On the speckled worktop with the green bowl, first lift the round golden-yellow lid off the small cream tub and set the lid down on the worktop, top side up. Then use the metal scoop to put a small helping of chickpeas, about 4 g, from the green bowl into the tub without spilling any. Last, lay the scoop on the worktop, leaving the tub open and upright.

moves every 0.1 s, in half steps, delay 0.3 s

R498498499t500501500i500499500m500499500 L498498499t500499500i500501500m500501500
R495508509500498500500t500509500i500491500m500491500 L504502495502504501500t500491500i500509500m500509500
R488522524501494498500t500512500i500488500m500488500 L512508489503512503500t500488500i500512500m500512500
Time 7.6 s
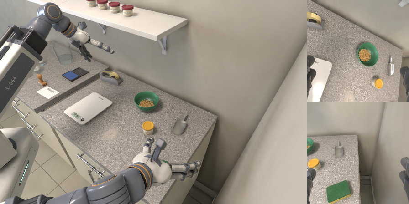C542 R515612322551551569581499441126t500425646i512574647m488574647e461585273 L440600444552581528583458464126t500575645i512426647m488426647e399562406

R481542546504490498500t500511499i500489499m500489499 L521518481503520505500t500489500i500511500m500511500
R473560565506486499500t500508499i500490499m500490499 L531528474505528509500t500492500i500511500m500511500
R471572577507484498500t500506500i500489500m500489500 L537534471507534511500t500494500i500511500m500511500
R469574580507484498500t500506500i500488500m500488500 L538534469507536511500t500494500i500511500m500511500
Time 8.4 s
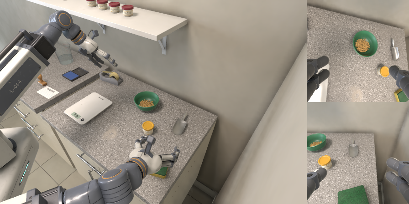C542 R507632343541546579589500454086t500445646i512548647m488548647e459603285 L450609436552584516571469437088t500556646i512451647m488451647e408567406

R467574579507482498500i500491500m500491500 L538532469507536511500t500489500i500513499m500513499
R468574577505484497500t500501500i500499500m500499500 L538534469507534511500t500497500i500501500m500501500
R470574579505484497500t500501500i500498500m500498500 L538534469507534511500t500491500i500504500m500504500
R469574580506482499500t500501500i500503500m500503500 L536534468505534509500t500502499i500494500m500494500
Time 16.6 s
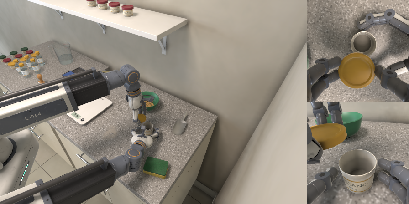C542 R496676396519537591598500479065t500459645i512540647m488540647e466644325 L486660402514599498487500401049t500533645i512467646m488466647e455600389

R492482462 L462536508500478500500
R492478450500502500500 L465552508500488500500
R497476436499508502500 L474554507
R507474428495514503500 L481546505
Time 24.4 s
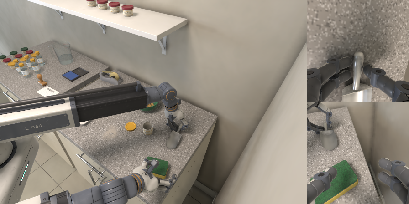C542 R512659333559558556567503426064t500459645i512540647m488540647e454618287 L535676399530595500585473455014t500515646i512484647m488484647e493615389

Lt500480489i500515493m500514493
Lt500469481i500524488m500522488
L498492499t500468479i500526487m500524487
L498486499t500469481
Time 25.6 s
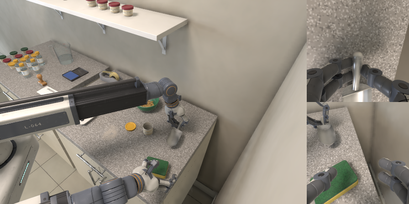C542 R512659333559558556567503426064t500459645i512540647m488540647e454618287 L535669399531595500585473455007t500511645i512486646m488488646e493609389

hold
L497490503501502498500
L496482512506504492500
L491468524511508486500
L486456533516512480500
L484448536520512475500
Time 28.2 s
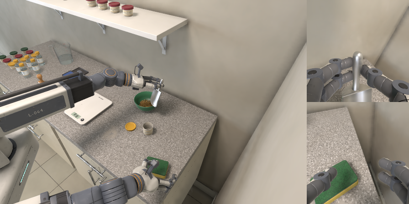C542 R512659333559558556567503426064t500459645i512540647m488540647e454618287 L509632433596524517522478405007t500511645i512486646m488488646e432615405

L456500529521514474500
L460500527520512475500
L467500522515510481500
L479500514510506488500
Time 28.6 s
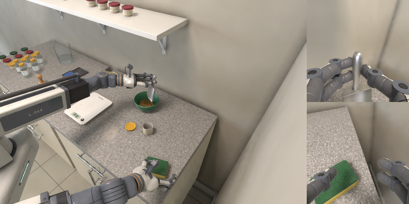C542 R512659333559558556567503426064t500459645i512540647m488540647e454618287 L500631439599504509510491401007t500511645i512486646m488488646e424625415

hold
hold
hold
hold
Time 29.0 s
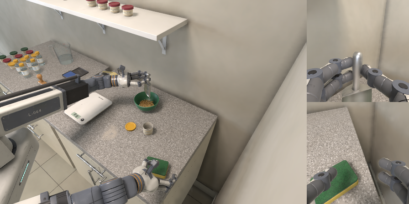C542 R512659333559558556567503426064t500459645i512540647m488540647e454618287 L494632444600491503503500400007t500511645i512486646m488488646e421630421

Lt500471482i500526487m500524487
L500498497
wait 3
L501510498
L504524501
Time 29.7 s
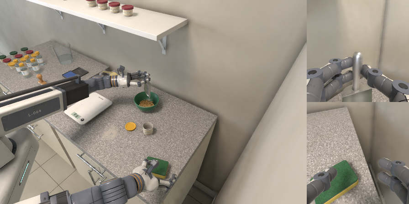C542 R512659333559558556567503426064t500459645i512540647m488540647e454618287 L495632443600491503503500400007t500511645i512486646m488488646e421630420

L507540503
L507548503
L506546502
L500536500
L493528497502500501500
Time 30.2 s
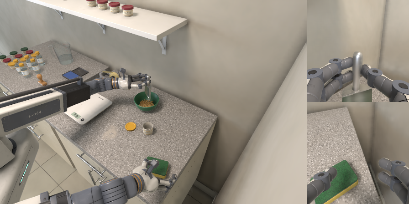C542 R512659333559558556567503426064t500459645i512540647m488540647e454618287 L496638444600491503503500400007t500511645i512486646m488488646e423637422

L484520495
L476512491
L472504487
L472498487499500502500
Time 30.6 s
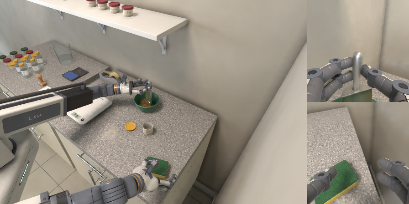C542 R512659333559558556567503426064t500459645i512540647m488540647e454618287 L496646444600491503503500400007t500511645i512486646m488488646e422642422

L475496490498500506500
L488492496495500516500
L503488500491500527500
L515486504488500534500
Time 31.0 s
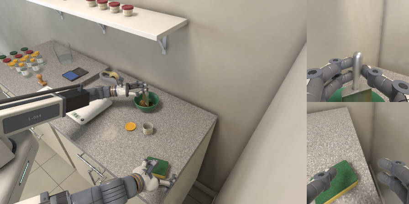C542 R512659333559558556567503426064t500459645i512540647m488540647e454618287 L490647442600492503503500400007t500511645i512487646m488488646e417642419

L522486508487500536500
L525486510487500536500
L527488509487500536500
L527492509488500537500
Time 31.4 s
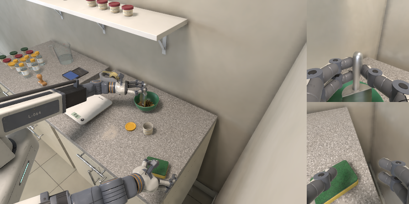C542 R512659333559558556567503426064t500459645i512540647m488540647e454618287 L492646443599514503504492400007t500511645i512487646m488488646e419630420

L527496509488500537500
L527498509487500536500
L527500509487498536500
L527502509488498537500
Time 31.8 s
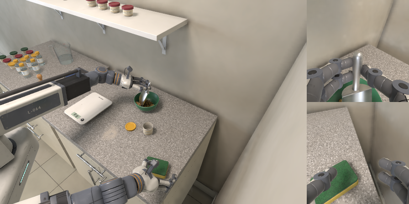C542 R512659333559558556567503426064t500459645i512540647m488540647e454618287 L497645445593536501506485401007t500511645i512487646m488488646e428618424

L527504509488500537500
L525506510487500536500
L525506507487500536500
L523502506487500536500
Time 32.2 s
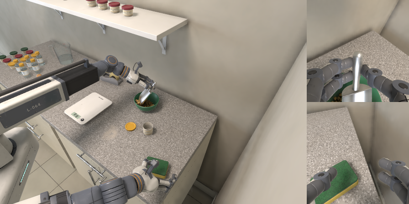C542 R512659333559558556567503426064t500459645i512540647m488540647e454618287 L503647447581559497512479403007t500511645i512487646m488488646e440608429

L521496506489500532500
L515488507494500521500
L509482502498500509500
L503484497
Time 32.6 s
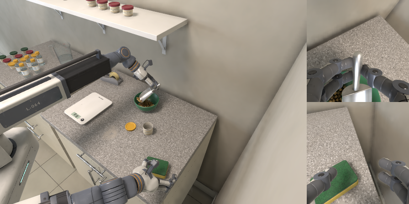C542 R512659333559558556567503426064t500459645i512540647m488540647e454618287 L508649449562578489518472406007t500511645i512487646m488488646e454601436

L500490497500500500500
hold
hold
hold
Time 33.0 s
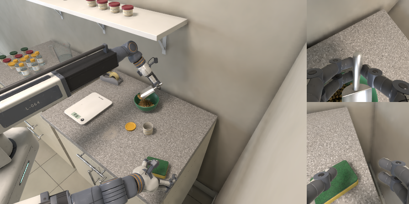C542 R512659333559558556567503426064t500459645i512540647m488540647e454618287 L509647449559580488519472406007t500511645i512487646m488488646e457598437

hold
L497496500
hold
hold
hold
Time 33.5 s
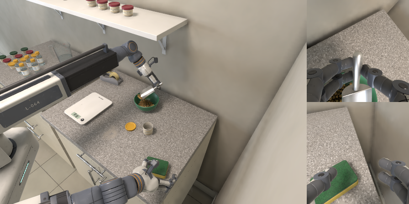C542 R512659333559558556567503426064t500459645i512540647m488540647e454618287 L509647449559580488519472406007t500511645i512487646m488488646e457598437

L497490497502500494500t500471483i500527486
L495486496504500485500
L489480494509500476500
L486478492512500469500
L483476492513500464500
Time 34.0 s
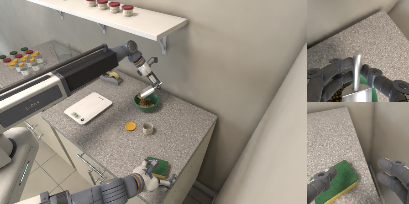C542 R512659333559558556567503426064t500459645i512540647m488540647e454618287 L509646449561579489519472406007t500511645i512487646m488488646e454599436

L482478493512500463500
L481480492510500465500
L479482491512500466500
L479486491512500466500
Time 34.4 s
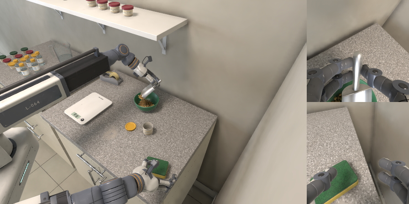C542 R512659333559558556567503426064t500459645i512540647m488540647e454618287 L506641448579562495512477403007t500511645i512487646m488488646e443603431

L481486492513500464500
L481490492513500464500
L482492491513500464500
L483494492512500466500
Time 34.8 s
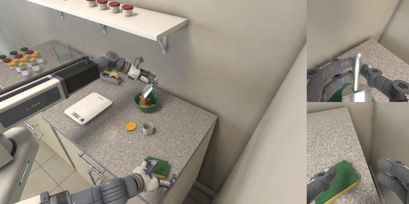C542 R512659333559558556567503426064t500459645i512540647m488540647e454618287 L503638447591541500507484402007t500511645i512487646m488488646e433611426

L482496493512500466500
L482500493512500466500
L483502492511500468500
L483502492510500472500
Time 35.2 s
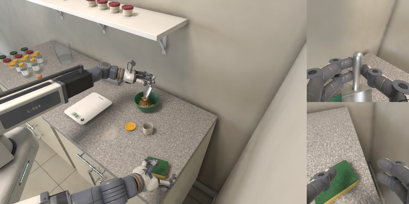C542 R512659333559558556567503426064t500459645i512540647m488540647e455618287 L500637446598518503505491400007t500511645i512487646m488488646e426621423

L482500493510500475500
L482502493509500476500
L483504492508500478500
L488502493505500484500
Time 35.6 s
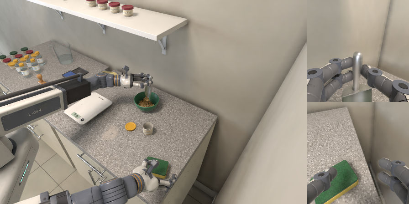C542 R512659333559558556567503426064t500459645i512540647m488540647e454618287 L496637444600497504504498400007t500511645i512487646m488488646e422632421

L489500494504500488500
L493500497503502493500
L497498497
hold
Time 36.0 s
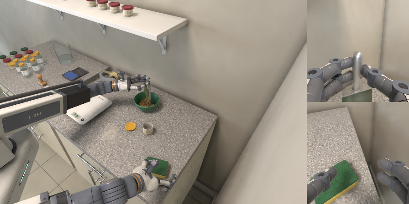C542 R512659333559558556567503426064t500459645i512540647m488540647e454618287 L494638443599484504504502400007t500511645i512487646m488488646e421639421

hold
hold
hold
hold
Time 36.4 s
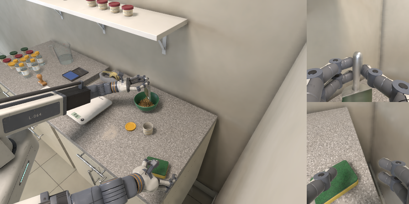C542 R512659333559558556567503426064t500459645i512540647m488540647e454618287 L493638443598483503504503400007t500511645i512487646m488488646e421639421

hold
hold
hold
hold
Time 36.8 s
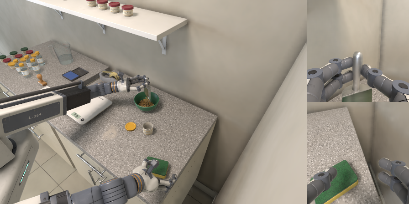C542 R512659333559558556567503426064t500459645i512540647m488540647e454618287 L493638443598483503503503400007t500511645i512487646m488488646e421639421

hold
hold
hold
hold
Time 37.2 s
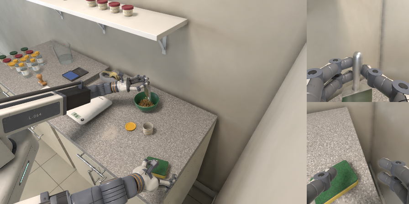C542 R512659333559558556567503426064t500459645i512540647m488540647e454618287 L493638443598483503503503400007t500511645i512487646m488488646e421639421

hold
hold
hold
hold
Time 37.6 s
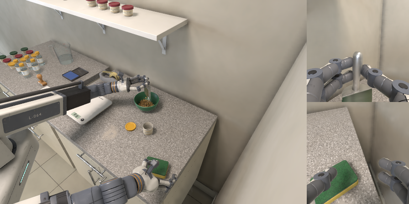C542 R512659333559558556567503426064t500459645i512540647m488540647e454618287 L493638443598483503503503400007t500511645i512487646m488488646e421639421

hold
hold
hold
hold
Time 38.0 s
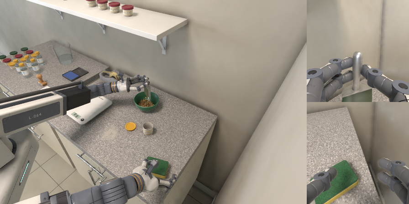C542 R512659333559558556567503426064t500459645i512540647m488540647e454618287 L493638443598483503503503400007t500511645i512487646m488488646e421639421

hold
hold
hold
hold
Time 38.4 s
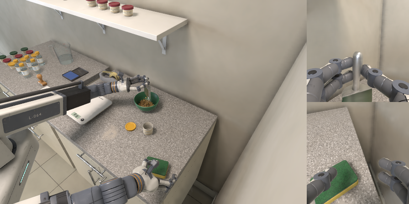C542 R512659333559558556567503426064t500459645i512540647m488540647e454618287 L493638443598483503503503400007t500511645i512487646m488488646e421639421

hold
L509506502497500507500
L516514505494500513500
L515524504496500512500t500472484i500527485m500525487
